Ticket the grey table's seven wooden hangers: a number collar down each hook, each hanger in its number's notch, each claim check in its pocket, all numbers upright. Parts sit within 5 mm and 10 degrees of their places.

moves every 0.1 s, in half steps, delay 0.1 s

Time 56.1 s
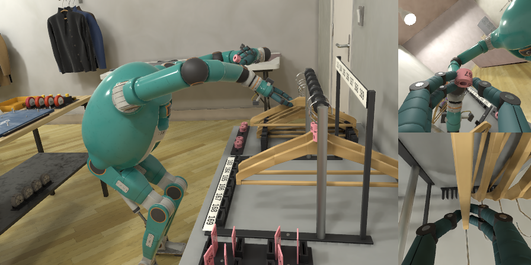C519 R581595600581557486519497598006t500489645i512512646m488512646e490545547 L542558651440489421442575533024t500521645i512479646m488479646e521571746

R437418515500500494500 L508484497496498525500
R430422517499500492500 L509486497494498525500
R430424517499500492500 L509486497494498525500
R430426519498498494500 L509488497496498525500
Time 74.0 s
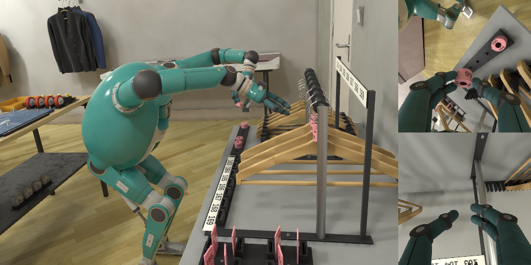C519 R569592553581557488518496598021t500481645i512518646m488518646e462551518 L542605652465574443579556524024t500520645i512479646m488479646e520565746

R522522601e570496546 L501460508504484535500
R522520601500498500500 L500458506504484533500
R523520602 L500456506504484533500
R522522601503498501500 L501454508502482533500
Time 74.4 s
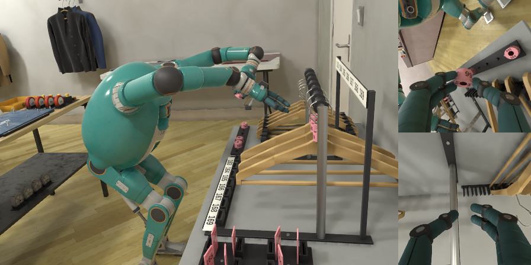C519 R573596576581558489516495599021t500481645i512518646m488518646e477552529 L542596653454565439558574535024t500520645i512479646m488479646e521563746

R522522601e564508564 L501454508502482533500e496486500
R522522601e561504573 L501454508504484533500
R523520602500498500500 L499452509502484533500
R526526593 L501452508502484533500
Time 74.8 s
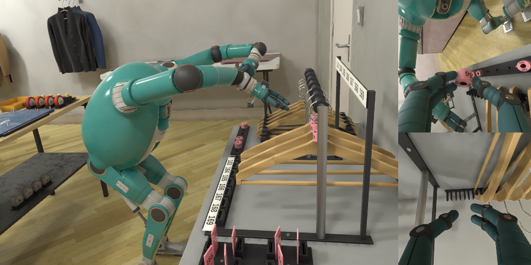C519 R578601598581558491516494599021t500481645i512518646m488518646e491554544 L542586655447553434533584542024t500520645i512479646m488479646e520561746

R530536574 L501452508504484533500
R534546545500498500500 L500456506503484531500
R533552515 L498462507502486527500
R531548497 L500472504501490519500
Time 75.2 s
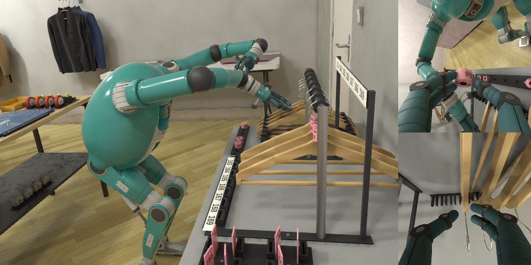C519 R585610612581559491515494599021t500481645i512518646m488518646e498561555 L542575656444541428506588546024t500520645i512479646m488479646e518560748

R525540493
R518526496e505512509 L500498500
R508512497 L500500500501500502500
hold
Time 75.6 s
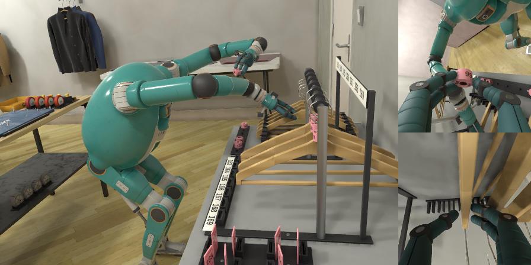C519 R590618611581559492514494599021t500481645i512518646m488518646e499564557 L542572657444538426499588547024t500520645i512479646m488479646e518560748

hold
R500500500
R501500502498502501500t500504500i500496500m500496500 L500498500499500503500
R499500503496508501500 L500492500497498510500
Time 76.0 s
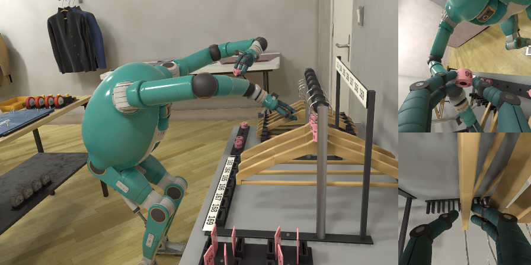C519 R590618611581559491515494599019t500481645i512518646m488518646e500564557 L542572657444537426498589546024t500520645i512479646m488479646e518560748

R499500503494510502500t500505500i500496500m500496500 L502488499495498517500
R499500503494508500500t500505500i500496500m500496500 L503484501495498521500
R500500500496506500500t500504500i500496500m500496500 L502482499496498523500
Rt500505500i500495500m500496500 L502482499496498525500
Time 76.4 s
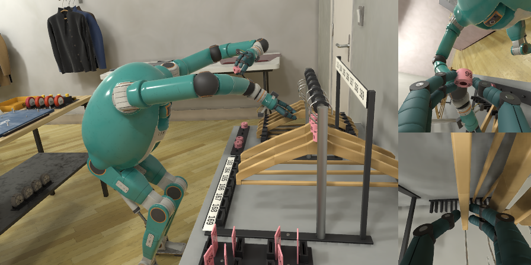C519 R590618611580559484521498598010t500486645i512514646m488514646e501564561 L542569657441528424486589544024t500520645i512479646m488479646e519561748

Rt500504498i500497499m500497499 L502480499494498525500
Rt500515493i500489495m500489495 L502480499494496525500
R498494501t500524486i500482491m500482491 L501482497494496525500
R496482501t500527484i500479490m500480490 L502482499494498525500
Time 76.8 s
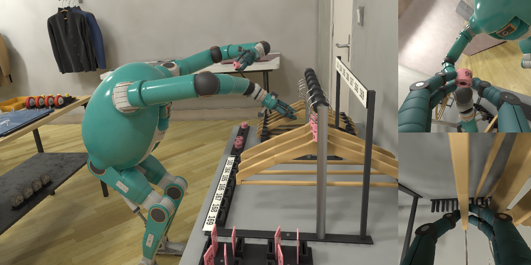C519 R589618611579559484521498598007t500488645i512512646m488512646e501564561 L542565657439513422468586540024t500520645i512479646m488479646e519563748

R494462502m500480490 L502480499494498525500
R490442502 L501482497494496525500
R484422502501498497500 L501482497494496525500
R477408502500498496500e480444482 L503482497494498525500
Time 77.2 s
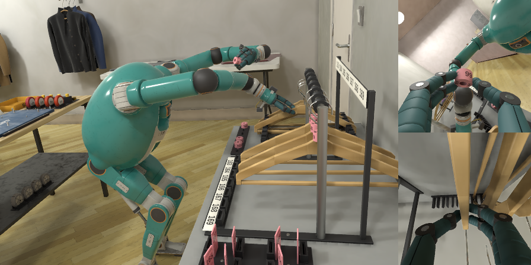C519 R588608612579559484521498598006t500489644i512512646m488512646e499558559 L543560656439498420451580535024t500520645i512479646m488479646e519565748

R467404504500500496500e480442486 L505484496496498525500
R455408510500500496500e479444489 L505484496496498525500
R444416514500500494500e476448487 L505484496494496525500
R433418516500500494500 L507484495495496527500
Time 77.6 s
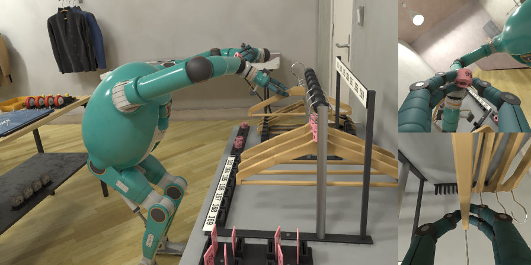C519 R578585613582555485520497598006t500489644i512512646m488512646e494545556 L544556655443482420434569531024t500520645i512479646m488479646e519566749

R430422517498500494500 L508486493496498525500
R430424517497500492500 L510486492496498525500
R429426520498496494500 L510488492496496525500
R426428519499492496500e469454490 L510488492496496525500
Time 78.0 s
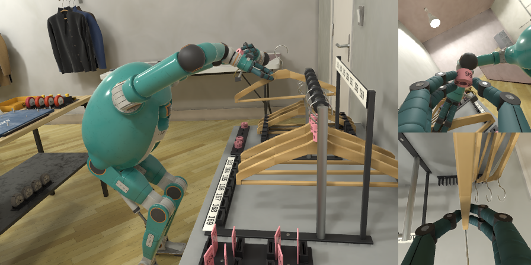C519 R562568617585551486518497598006t500489644i512512646m488512646e489535554 L546552654450469419421556527024t500520645i512479646m488479646e519567749

R426436519499484496500e463458482 L511488490494498525500
R429448520499476498500e461468470 L514490486495498527500
R440468518500470504500 L514490486497498527500
R456486514500466506500t500525486i500479490m500479490 L515490488496498525500
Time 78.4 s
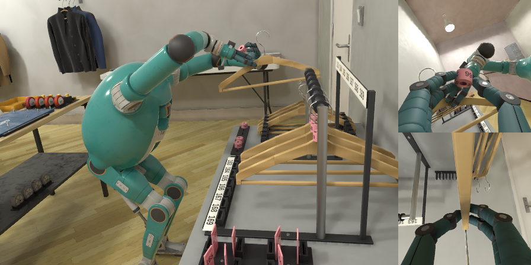C519 R548558621587549497504498600006t500489644i512512646m488512646e481529548 L549550651458459419412542525024t500520645i512479646m488479646e519569749

R470502511500464506500 L515490488496496525500
R476510509498464507500 L515490488496496525500
R477510508498466507500 L514490486496498525500
R481508507500468506500 L514492480496498523500e507500491
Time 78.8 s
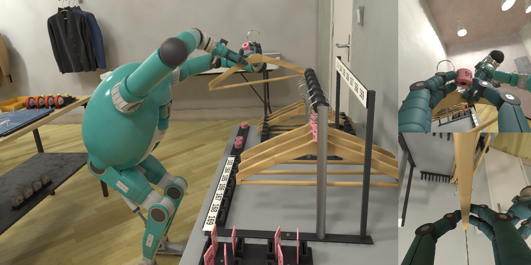C519 R540558624581555522475498597006t500489644i512512646m488512646e476532538 L553547648469448420405523522024t500520645i512479646m488479646e519570749

R485506506501474504500 L514496474495496521500
R489504504501482502500 L512498468495496517500
R495504504499488503500 L511500466495496515500
R499502503 L511500466495496515500
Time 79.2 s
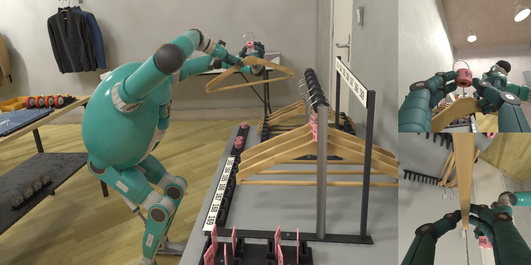C519 R537560626575557534460497592006t500489644i512512646m488512646e473535534 L556546642479441422402511518024t500520645i512479646m488479646e522572745

L510502471496496512500
L508500476496498508500
L505500485498498505500
R500500500502500499500
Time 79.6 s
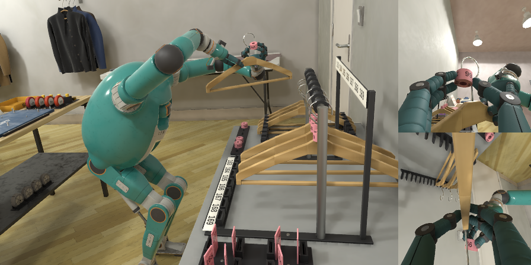C519 R537560626575557534460497592006t500489644i512512646m488512646e473535534 L558546636484438423402504517024t500520645i512479646m488479646e524575742

hold
L498500501500500500500
hold
Lt500488496
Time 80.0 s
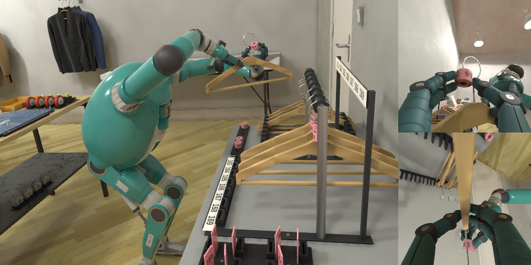C519 R537560626575557535460497592006t500489644i512512646m488512646e473535533 L558547636485438423401504516024t500520645i512479646m488479646e524575742

hold
R500500500
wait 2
L502494495498502501500
L505490490
L503486490498502501500
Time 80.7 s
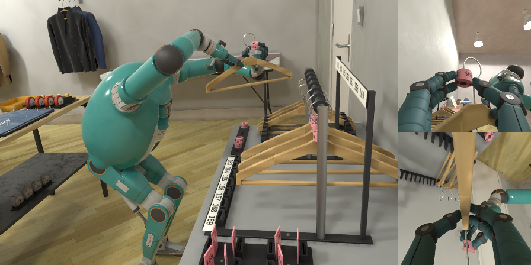C519 R537560626575557535460497592006t500489644i512512646m488512646e473535533 L558545635485437424402503517024t500521645i512479646m488479646e525575741

L500482496494502502500
L496478495483498506500
R500500500 L495476493476496505500
L500474494481498484500
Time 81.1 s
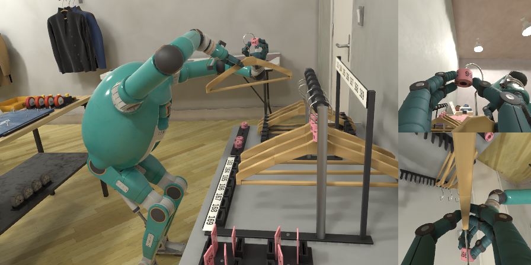C519 R537560626575557535460497592006t500489644i512512646m488512646e473536533 L558541634487429431401503516024t500521645i512479646m488479646e527578738

L503472497492500460500
L501476497504502447500
L502480499513502442500
L502482499515502441500e515448460
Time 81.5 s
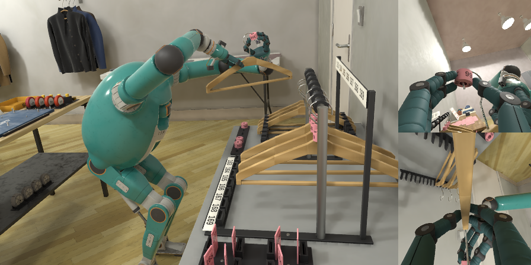C519 R537560626575557535460497592006t500489644i512512646m488512646e473536533 L558535634458442430411542518024t500521645i512479646m488479646e531573730

L499482498516504441500e512444457
L497482499519502442500e510442458
L497482499522500443500
Rt500524487 L493482498522500443500
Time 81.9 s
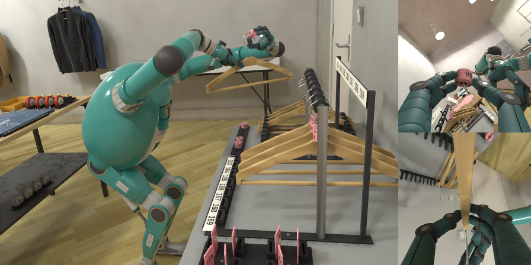C519 R538560626575557535460497592006t500489644i512512646m488512646e473536533 L557533633440472425434570527024t500521645i512479646m488479646e533560720

L492484496522500443500
L490484497522498443500
L488486496522498443500
L488486496522500443500
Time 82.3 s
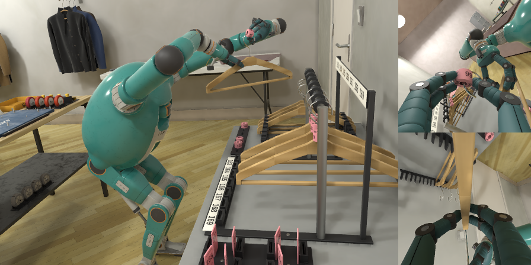C519 R537560626575557535460497592006t500489644i512512646m488512646e473536533 L555530632437512423468586540024t500521645i512479646m488479646e531547713

L487488494521500441500
L485490495521500441500
L483492495519500442500
L483496494517500442500
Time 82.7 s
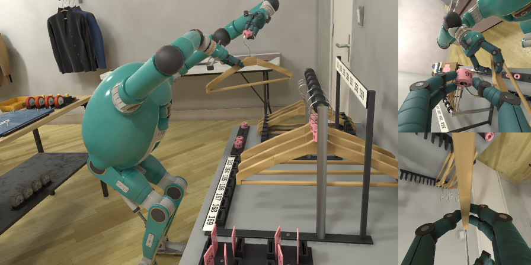C519 R537560626575557535460497592006t500489644i512512646m488512646e473536533 L552529631451549428506584554024t500521645i512479646m488479646e526534710

L483498495515502441500
L483500495515504441500
L485502495515504441500
L485502493516506441500
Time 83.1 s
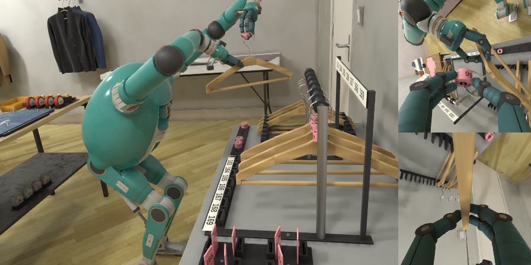C519 R537560626575557535460497592006t500489644i512512646m488512646e473536533 L549529630477574437542566562024t500521645i512479646m488479646e520526714

L483504495517506442500e488488513
L485506495517506442500e500504511
R500500500 L488508496517506442500e503506508
L488510496517506442500e498500507
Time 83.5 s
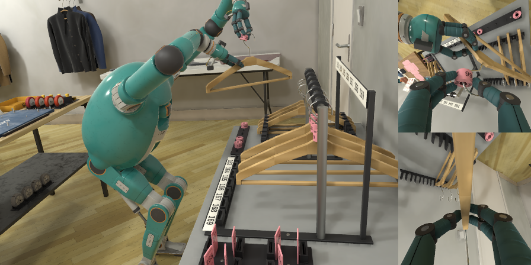C519 R537560626575557535460497592006t500489644i512512646m488512646e473536533 L547531629510585448568533566024t500521645i512479646m488479646e518525716

L490512495520508444500e499500503
L490512497522508443500e498498501
L492514496522506443500e503502497
Rm500478489 L495514498522506445500e501500497
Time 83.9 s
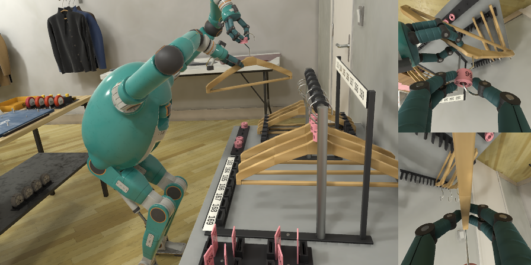C519 R537560626575557535460497592006t500489644i512512646m488512646e473536533 L545534629548578461576485563024t500521645i512479646m488479646e518525717

L497516499523508447500
L500518500520510456500
L505520502517510470500
L515524505512508485500
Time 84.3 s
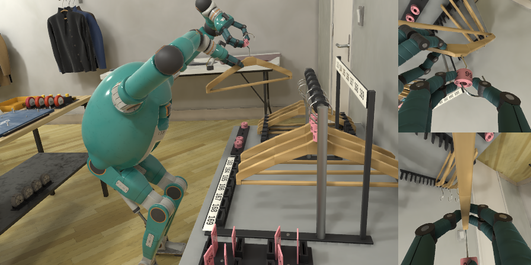C519 R537560626575557535460497592006t500489644i512512646m488512646e473536533 L546537629566567467572456554024t500521645i512479646m488479646e518524717

L520524508504504499500
L520520508493500515500
L517516505486496533500
L514512503481496546500
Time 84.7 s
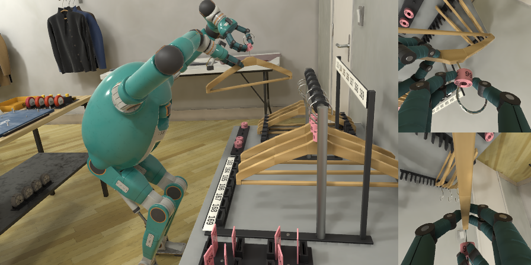C519 R537560626575557535460497592006t500489644i512512646m488512646e473536533 L550541630559572464576465555024t500521645i512479646m488479646e520528720

L512512504479496553500
L510514505480498550500
L506514504484498542500
L503516503492498524500
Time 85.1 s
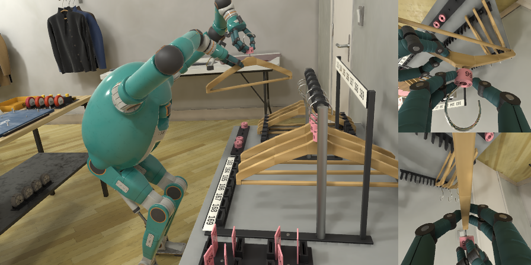C519 R537560626575557535460497592006t500489644i512512646m488512646e473536533 L551545631531583454581503559024t500521645i512479646m488479646e523534722

L500516500496500508500
hold
L498502501
hold
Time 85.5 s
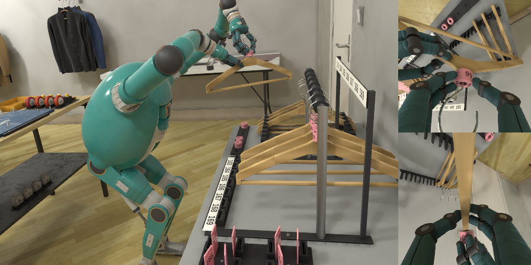C519 R537560626575557535460497592006t500489644i512512646m488512646e473536533 L551547631529583452580506559024t500521645i512479646m488479646e523535723

hold
L502504499t500491497i500509497m500506498
L502506499t500497499i500503499m500502499
Lt500501500i500499500m500499500
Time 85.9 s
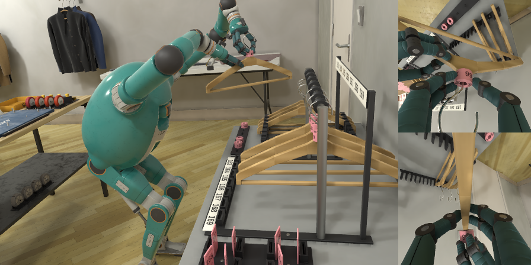C519 R537560626575557535460497592006t500489644i512512646m488512646e473536533 L551548631529583452580506559026t500521645i512478646m488478646e523535723

Lt500502500i500498500m500498500
Lt500503500i500497500m500497500
L498500501t500504500i500496500m500496500
L492496512t500507500i500494500m500494500
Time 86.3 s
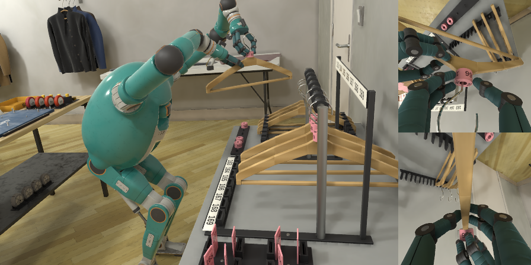C519 R537560626575557535460497592006t500489644i512512646m488512646e473536533 L551548631529583452580506559033t500525645i512475647m488475646e523536723

R497500499500502500500 L485492523
R492500496500508500500 L478490534i500497500
R488502492499516498500 L473492542
R483502487499526498500 L472502546502508499500
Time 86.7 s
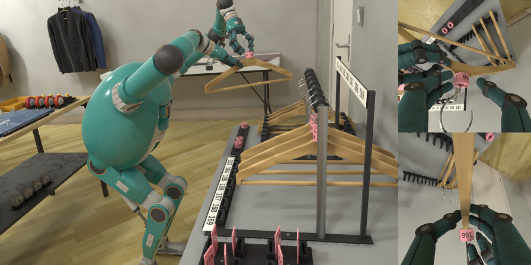C519 R536560624578556528468497595006t500489644i512512646m488512646e473535534 L546546639529583452581506559042t500530645i512471647m488471646e521536729

R477504485500534500500e503470525 L476520545502514499500
R474504482500538500500e503466531 L488540532502520499500
R474506482499538498500 L498552518502524499500e490526538
R477508479501538497500e521490533 L502558510502524499500
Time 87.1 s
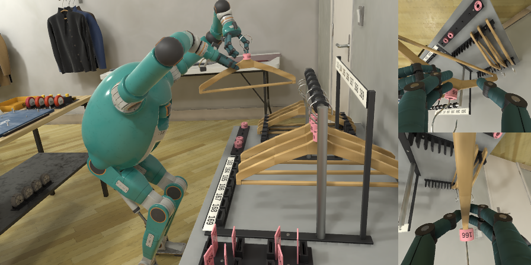C519 R531561620582556508492498600006t500489644i512512646m488512646e474528540 L544553645523583450588504547042t500530645i512471647m488471646e518541738

R478508476502538499500e525498533 L502558510501524497500
R481510473500538500500 L501560508501526497500
R485512471500538500500t500523488i500478489 L500558506502526499500
R491518463500538500500e508484527 L500562500502524499500
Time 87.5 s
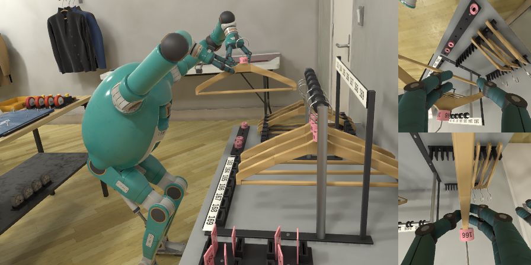C519 R527564613582556484521497598006t500489644i512512646m488512646e479527547 L544566647514584447595502530042t500530645i512471647m488471646e517547744

R497522456500538500500e503486520 L497568492499524498500
R502526448500538500500e505496513 L496568484499522498500
R508530442500538500500e509510501 L494568477502518499500
R517532425500532500500e501520478 L491564469502514499500
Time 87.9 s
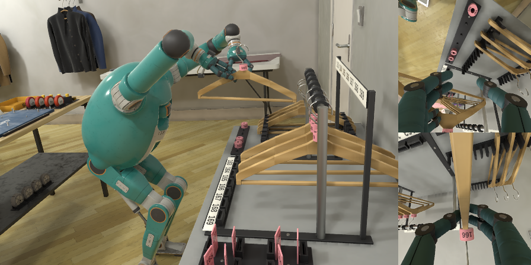C519 R527569602574556462548496588006t500489645i512511646m488511646e480526549 L543581644507584446599501514042t500530645i512471647m488471646e519552744

R525530412498522501500e486528452 L489562464499512498500
R528524402e465530428 L489556457499510498500
R530520397500498500500 L487554454500506500500
R531518395500492500500 L485550452500504500500
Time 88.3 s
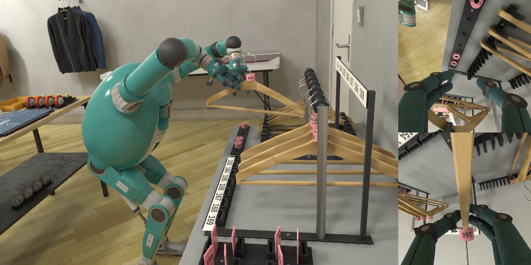C519 R535576578570556456555497583006t500489645i512511646m488511646e473533535 L540596633503584445600500506042t500530645i512471647m488471646e524557739

R531516395499490498500 L484550451
R528514396499488498500 L485548448500502500500
R524512393500486500500 L485546448
R521510390500484500500 L484544446
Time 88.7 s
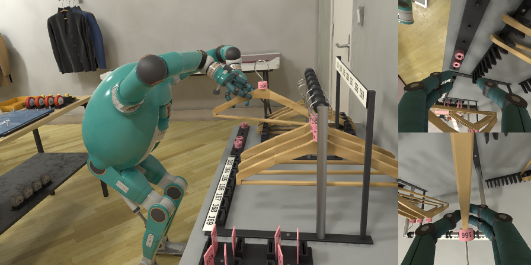C519 R541579555574556463547497588006t500489645i512511646m488511646e455543518 L536606622502584445600500505042t500530645i512471647m488471646e530562729

R519508391497484499500 L484544446e521516447
R517508391497482499500 L486544445e519512446
R517506389500480500500 L487542447e517516447
R515506390500480500500 L485542448
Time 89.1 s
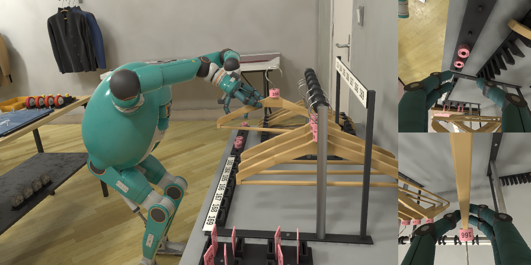C519 R545580530578556473534497594006t500488645i512511646m488511646e436549510 L533616609502584445600500505042t500530645i512471647m488471646e534565717

R514506393500480500500 L485540452
R514504399499482498500 L487534460
R514502410499484498500 L490526467
R510502430499486498500 L493520475
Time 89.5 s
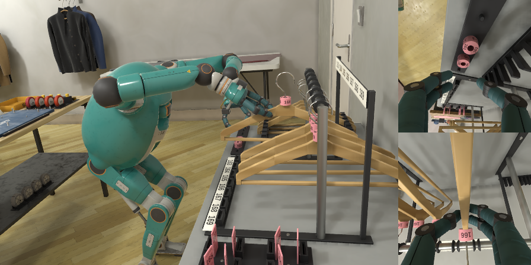C519 R549581510582556484522496598006t500488645i512511646m488511646e427552508 L530623601502584445600500505042t500530645i512471647m488471646e536570708

R506500453497490499500 L496516482
R502500476 L499508492
L499502498
hold
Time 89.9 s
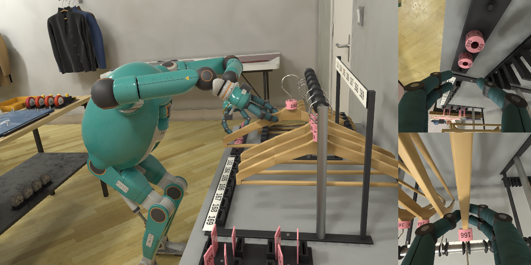C519 R549582505582555486518497598006t500488645i512511646m488511646e426552508 L530625599502584445600500505042t500530645i512471647m488471646e536572705

hold
hold
R516484498501500497500 L500506500
R532472495501502497500 L500514500
